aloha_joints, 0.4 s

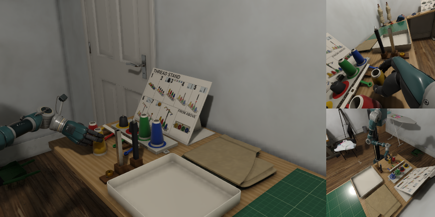R joints -22 12 -2 111 -52 -74 150, 379 -376 861, 74 -34 -58, -41 -91 1, 41, tips 15 18 124, 24 73 125, 7 75 125, -10 40 66, -21 39 60. Torso joints 806. Base. Camera -473 -1095 1384, 84 41 -35, 43 -90 -2
[-0.390, 0.214, -0.027, 1.940, -0.904, -1.295, 2.620, 0.42, 0.015, 0.018, 0.124, 0.024, 0.073, 0.125, 0.007, 0.075, 0.125, -0.010, 0.040, 0.066, -0.021, 0.039, 0.060, 0.806, 0.000, 0.000, 0.000]

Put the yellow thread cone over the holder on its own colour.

[-0.393, 0.218, -0.018, 1.980, -0.887, -1.309, 2.583, 0.23, 0.017, 0.040, 0.119, 0.023, 0.063, 0.123, 0.006, 0.065, 0.122, -0.010, 0.040, 0.063, -0.021, 0.039, 0.057, 0.806, 0.000, 0.000, 0.000]
